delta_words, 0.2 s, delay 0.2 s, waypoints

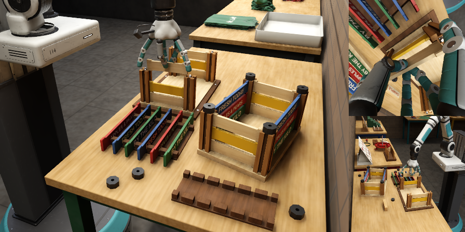R -24 379 994, 5 100 -3, 37 1 93, 4, tips 0 -10 146, 89 -29 145, 6 8 146, -6 7 146, -89 -29 145. Base. Camera 558, 0 51 86, 100 0 0

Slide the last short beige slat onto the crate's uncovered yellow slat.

R down 6 open 1t500522485m489484487r510482487l500500500 B500500500
